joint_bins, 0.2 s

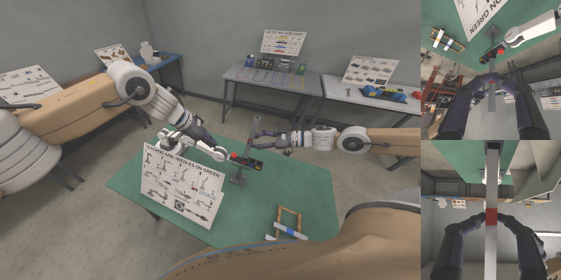R joints 103 90 -139 114 3 15 -23, 413 -346 337, 66 62 -42, -69 73 0, 13, tips 0 -14 145, 0 15 146. L joints 92 -12 -81 58 -63 9 -15, 408 -167 396, 1 -60 -80, 100 4 -3, 0, tips 0 8 146, 0 -1 145. Torso joints 730. Base. Camera 91 -33 761, 65 -25 -72, -36 -93 0

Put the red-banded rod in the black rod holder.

126 126 127 124 129 132 129 0 128 128 128 128 128 128 128 128 128 128 128 128 128 0 128 128 128 128 128 128 128 128 128 128
